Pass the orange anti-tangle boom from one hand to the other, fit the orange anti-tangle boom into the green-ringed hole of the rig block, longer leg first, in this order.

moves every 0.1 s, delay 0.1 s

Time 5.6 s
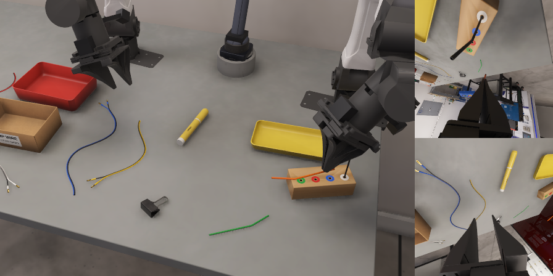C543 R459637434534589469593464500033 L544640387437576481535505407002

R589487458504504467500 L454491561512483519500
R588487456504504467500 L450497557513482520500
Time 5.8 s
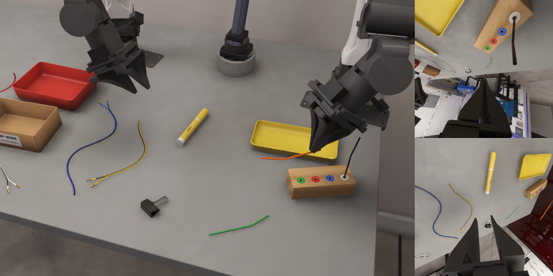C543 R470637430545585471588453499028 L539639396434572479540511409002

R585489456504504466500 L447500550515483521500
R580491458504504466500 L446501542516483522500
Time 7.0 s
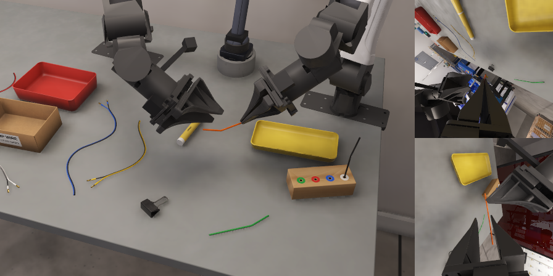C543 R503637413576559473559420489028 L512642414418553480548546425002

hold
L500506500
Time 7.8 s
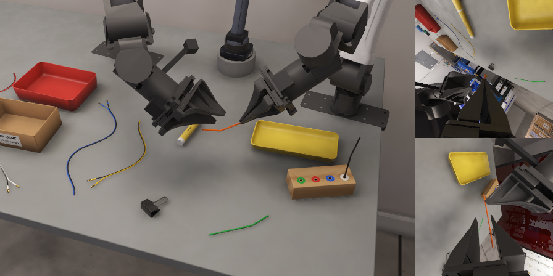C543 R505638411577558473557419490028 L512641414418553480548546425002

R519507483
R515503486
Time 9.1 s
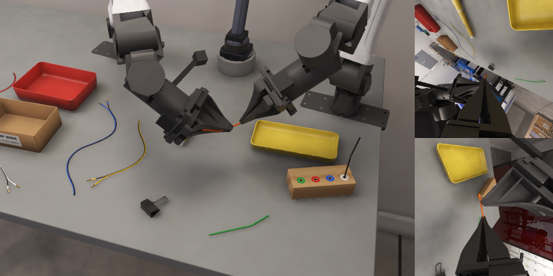C543 R509640407579555473555417491002 L512642414418553479548546425002

hold
hold
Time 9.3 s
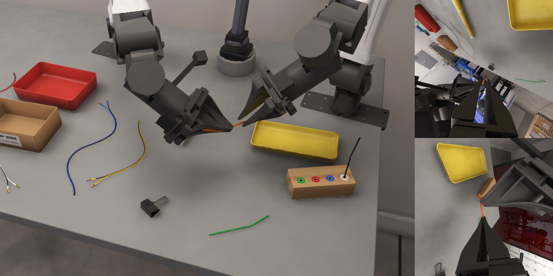C543 R509640407579555473555417492002 L512642414418553479548546425018

hold
R504501496499499500500 L502504500
R503497497494498501500 L510495500
R502492496488495503500 L522484499500500500512
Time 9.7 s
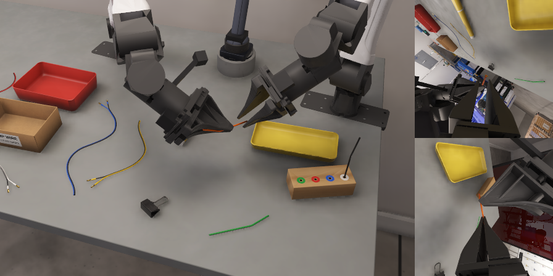C543 R509640407579555473555417492002 L512642413418553479549546426018

R505493493479490507500 L537474493499500500500
R510494489470485512500 L551465484498501499513
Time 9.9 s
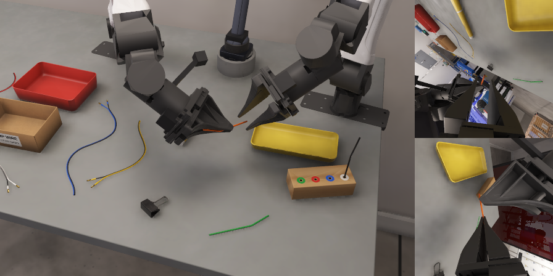C543 R509640407579555473556417495002 L516641413419554478551546427030

R518491482460480516500 L557462473494503497500
R528485474451476518500 L560469465492505493500
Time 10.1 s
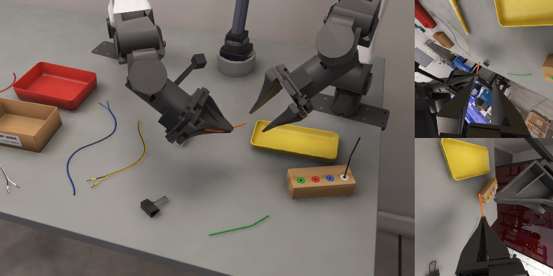C543 R510640407578555472560420508002 L523635408420554473554544428040

R537483467446474520500 L560482461491507489500
R543487462444473522500 L557495458493509486500
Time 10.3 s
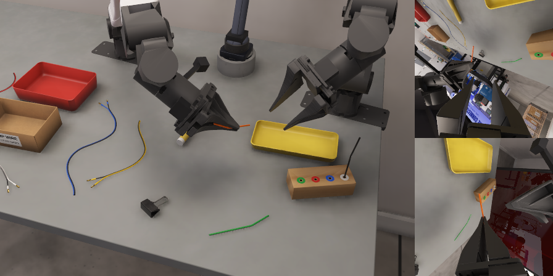C543 R515636404578553468562428531002 L532630401422555469556538426040

R546495460443474523500 L554504455494510485500
R547503460444475524500 L550507450493510486500
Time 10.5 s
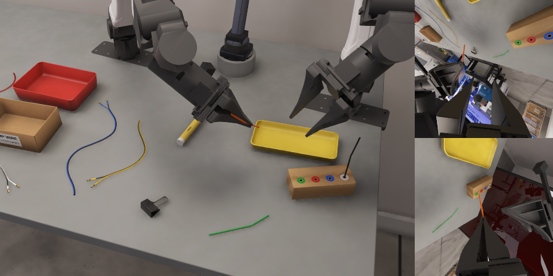C543 R522633401579551465561442554002 L540631394426560469558533425040

R544513465445477525500 L548510445492510487500
R541519470447478525500 L547513441491510488535
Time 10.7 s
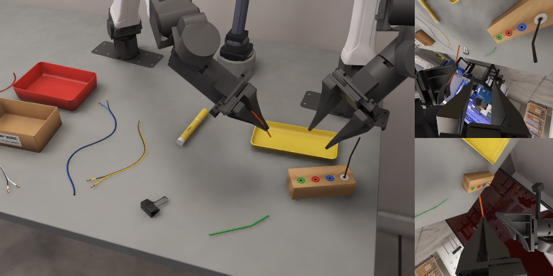C543 R527633398579549463559456567002 L545631389428563469558529424040

R536515473450481522500 L547517437491510488500
R531510475455485518500 L545519435491510487500
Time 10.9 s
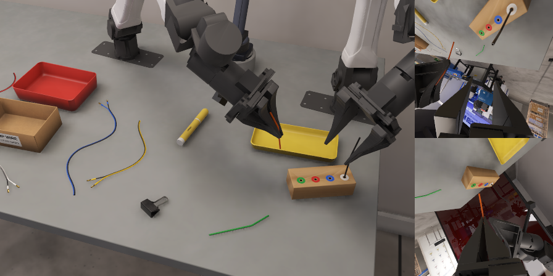C543 R534636396578548460553481582002 L553634379431566469557523421068

R523513480466489513500 L539519443491510488500
R516519486478494509500 L531518455492510488500
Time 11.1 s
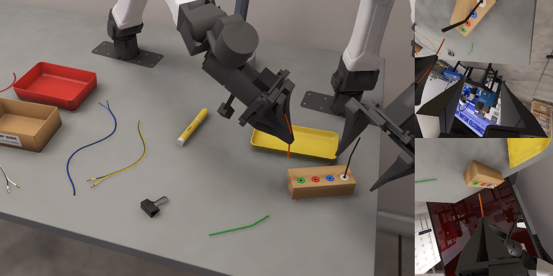C543 R538636394578545457548499588002 L559636370433568469555517418075

R511527493489497506500 L522513471494508490500
R509535498498500504500
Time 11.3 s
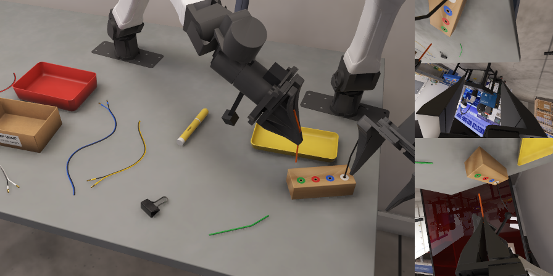C543 R540635393579542455546508588002 L562638365435570470552512416075

R508537501503501503500
R508534503505501502500 L506502496
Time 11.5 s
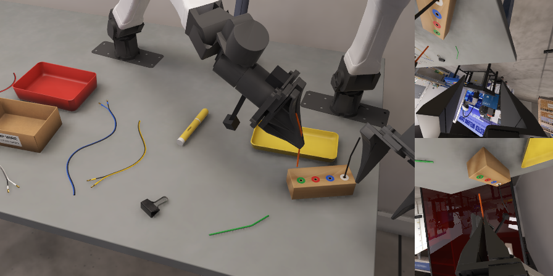C543 R540637393578543455546509588002 L563639364436570470551510415075

R507528503
hold
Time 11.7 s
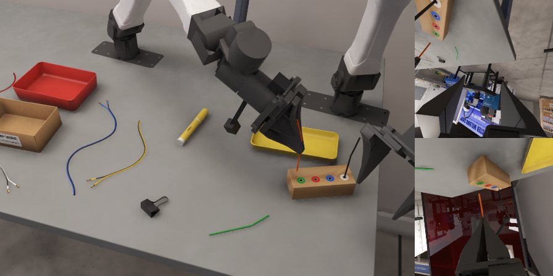C543 R541640393578544456546508589002 L563639364436571470550509414075

hold
R503516501
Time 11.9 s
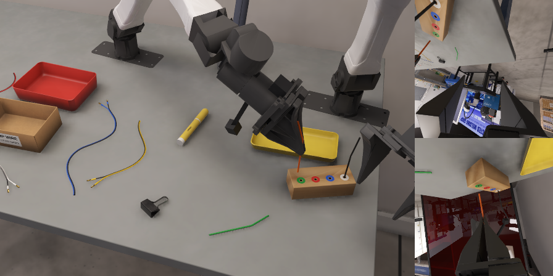C543 R542641393578544456546507589002 L563639364436571470550509414075

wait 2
R505520501
R507523501502500501500
R508528502
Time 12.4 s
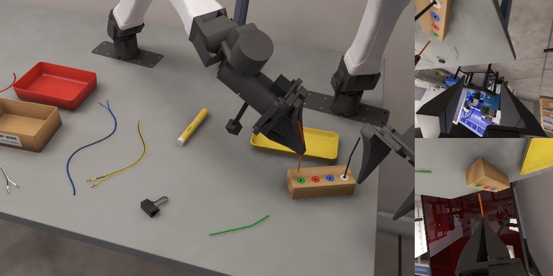C543 R542641393578544456546508589002 L563639364436571470550509414075

R508532503503500502500
R506531503504500502500
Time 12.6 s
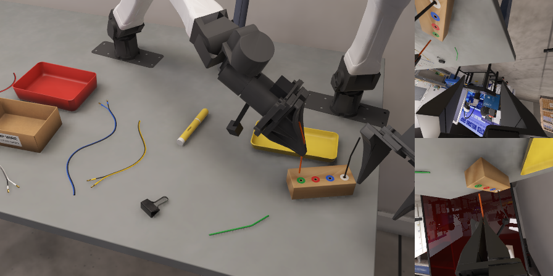C543 R543642393578544456546508589002 L563639364436571470550509414075

hold
R503523502
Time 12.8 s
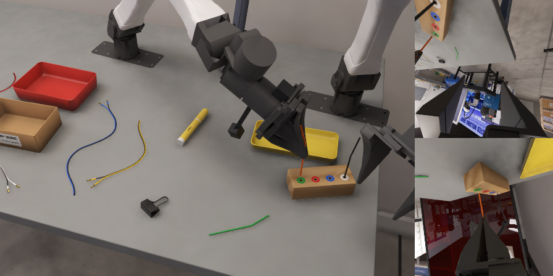C543 R543644394578545457545507589002 L563639364436571470550509414075

hold
hold
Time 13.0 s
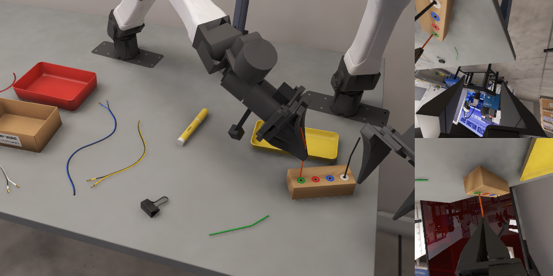C543 R543645394578545457545507589002 L563639364436571470550509414075

hold
R501513500500500502500
R500509500499499502500
R499508499
R500510499
R499517500501499503500
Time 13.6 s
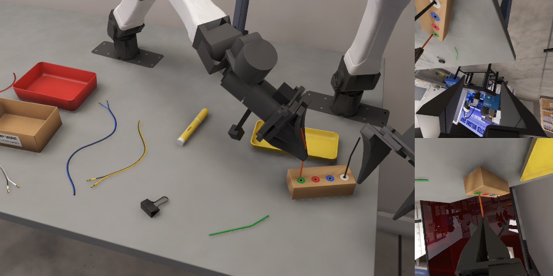C543 R543645394578545457545507589002 L563639364436571470550509414075

R500524500502499503500
R500526499
R501526498501499502500
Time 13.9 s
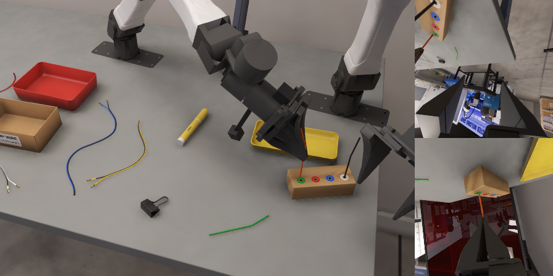C543 R543645394578545457545508589002 L563639364436571470550509414075

R502524497
R503522496500500501500
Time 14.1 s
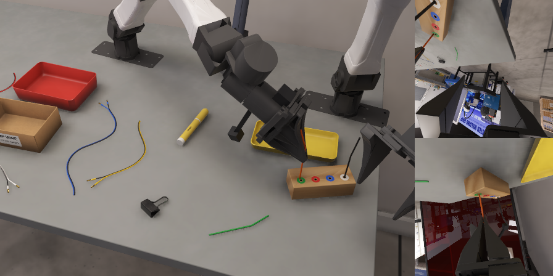C543 R543646393578545457544508589002 L563639364436571470550509414075

R503522496500500501500
R503522496500500501500
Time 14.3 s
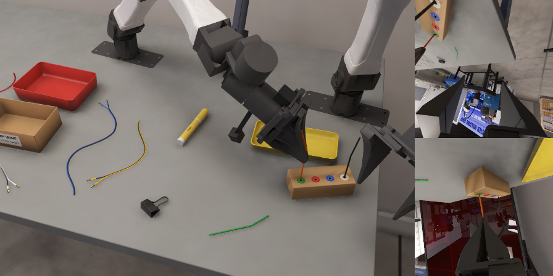C543 R544646393578545457544508589002 L563639364436571470550509414075

hold
hold
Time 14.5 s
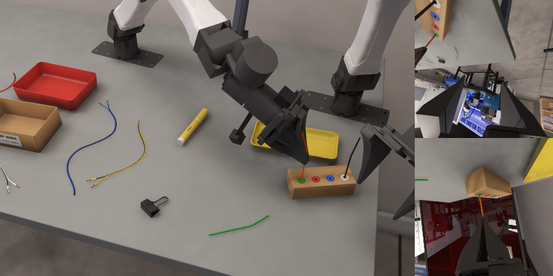C543 R544647393578545457544509589002 L563639364436571470550509414075

hold
hold
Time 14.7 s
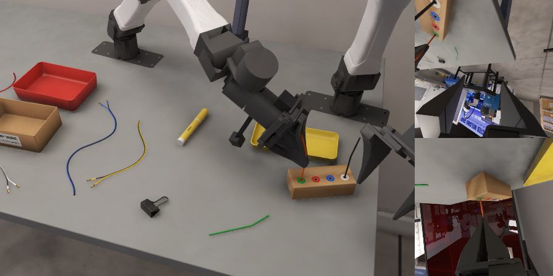C543 R544649393578545457544508589002 L563639364436571470550509414075

hold
R502512498
hold
R500516500501500501500
R498519501502500501500
R498524502
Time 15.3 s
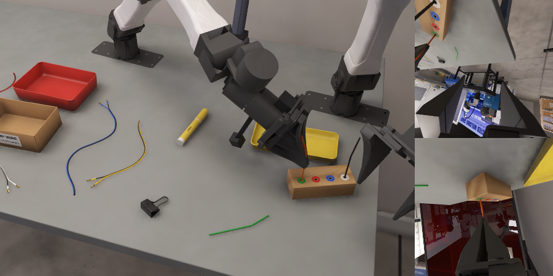C543 R544649392578545457544508589002 L563639364436571470550509414075

R498528502503500502500
R499530502
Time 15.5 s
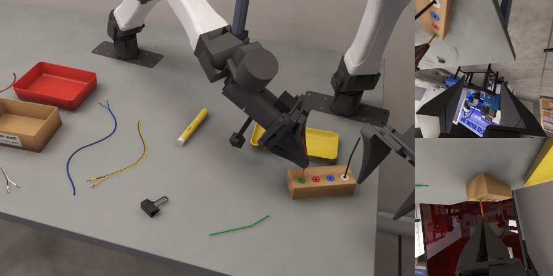C543 R544649392578545457544508589002 L563639364436571470550509414075

R499529502
R499527501
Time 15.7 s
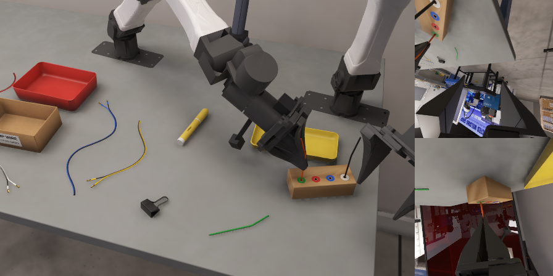C543 R544650393578545457544508589002 L563639364436571470550509414075

hold
hold
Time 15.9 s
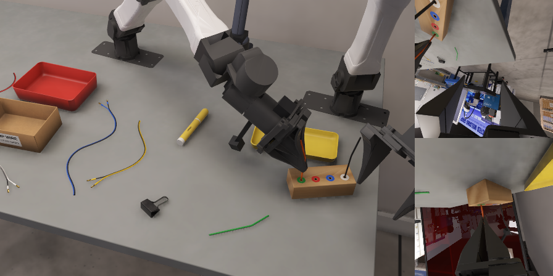C543 R544652393578546457544508589002 L563639364436571470550509414075

hold
hold
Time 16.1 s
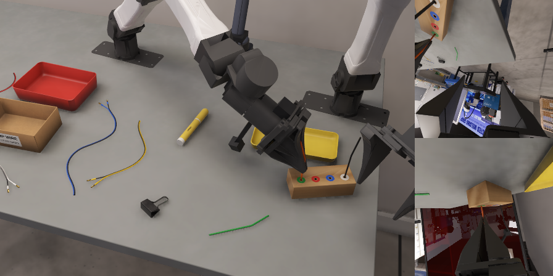C543 R544652393578546457544508589002 L563639364436571470550509414075

R500513502502500501530
R500509502501500500500
R500507502
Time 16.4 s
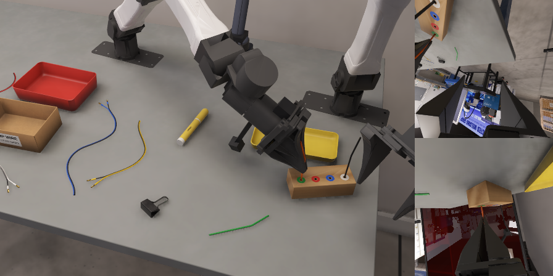C543 R544652393578546457544508589008 L563639364436571470550509414075

R499507502
R496504504
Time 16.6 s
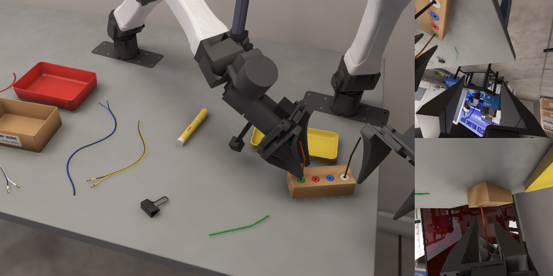C543 R544652393578546457544508589032 L563639364436571470550509414075

R491498506
R479483513500500500500
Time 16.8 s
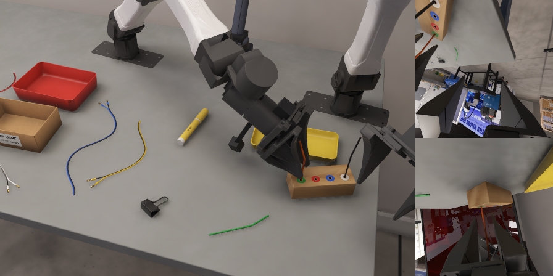C543 R543653393578546457545507589032 L563639363436571470550509414075

R468464520499500500508
R458439525
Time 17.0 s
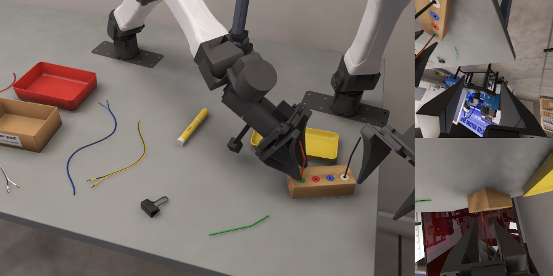C543 R542655394577548458545506589032 L563639363436571470550509414075

R453419525495500497535
R457416522
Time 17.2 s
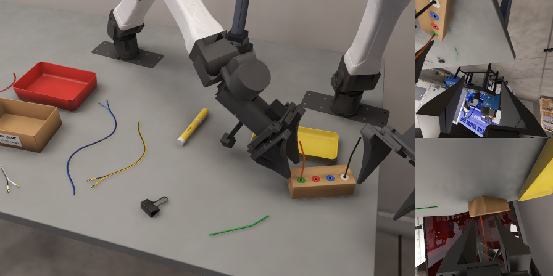C543 R536652398576550459545505589051 L563639363436571470550509414075

R465432520
R476461518
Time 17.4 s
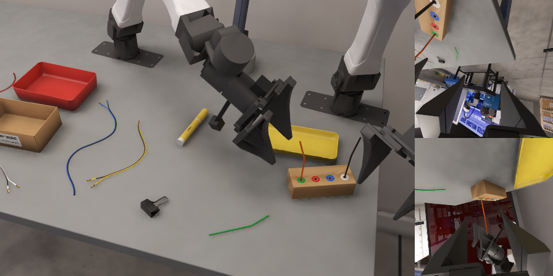C543 R531641399577546456546508588074 L563639363436571470550509414075

R485490517503497502500
hold
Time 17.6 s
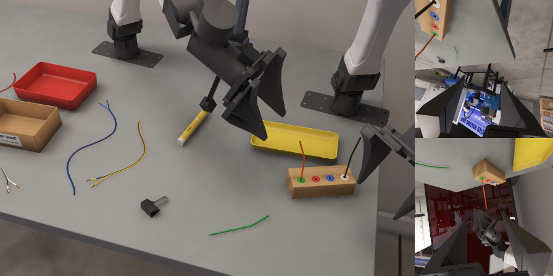C543 R527628400578541453547511588075 L563639363436571470550509414075

hold
hold
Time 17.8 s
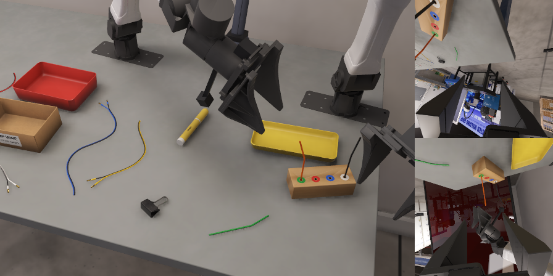C543 R526629401578543454546510588075 L563639363436571470550509414075

hold
hold
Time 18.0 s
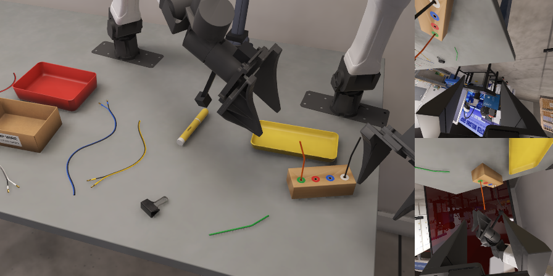C543 R526631402578545456546509589075 L563639363436571470550509414075

hold
hold
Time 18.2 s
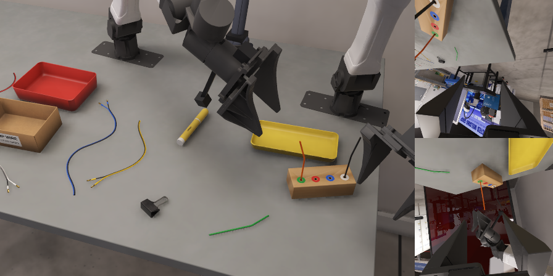C543 R526631402578545456545509589075 L563639363436571470550509414075

hold
hold
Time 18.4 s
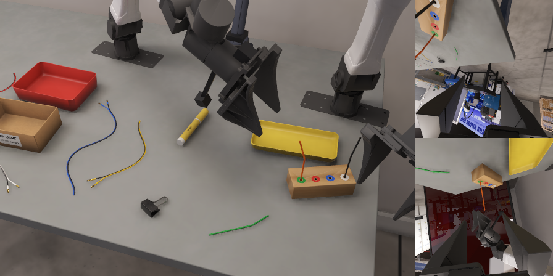C543 R526631402578545456545509589075 L563639363436571470550509414075

hold
hold
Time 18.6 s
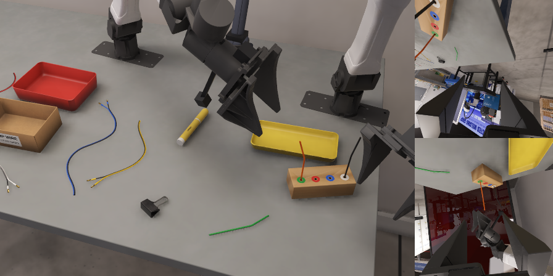C543 R526631402578545456545509589075 L563639363436571470550509414075

hold
hold
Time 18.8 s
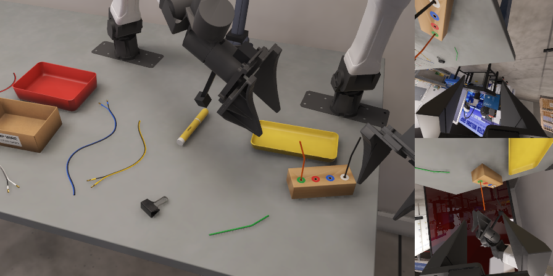C543 R526631402578545456545509589075 L563639363436571470550509414075

done
